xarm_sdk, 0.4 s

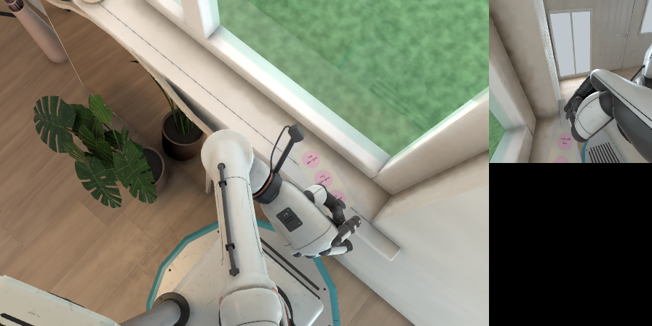R 337 -11 54, 52 -48 -70, -49 -84 22, 0, tips 30 63 114, 25 68 177, 9 62 106, -14 57 94, -32 55 85. Camera 148 89 915, 16 16 -98, 65 -76 -2
arm.set_servo_cartesian([336.8, -11.3, 53.7, 162.9, -42.5, -18.5])
arm.set_gripper_position(0)
arm.move_thumb(30.2, 62.7, 114.2)
arm.move_index(24.8, 68.0, 176.9)
arm.move_middle(8.8, 61.9, 105.6)
arm.move_ring(-14.3, 57.0, 93.8)
arm.move_little(-31.8, 54.8, 84.8)

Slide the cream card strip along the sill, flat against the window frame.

arm.set_servo_cartesian([337.9, -4.5, 28.2, 162.9, -42.4, -18.4])
arm.move_thumb(30.7, 63.0, 114.3)
arm.move_index(24.7, 68.0, 177.1)
arm.move_middle(8.8, 62.0, 105.6)
arm.move_ring(-14.5, 57.2, 93.5)
arm.move_little(-31.2, 54.6, 85.1)
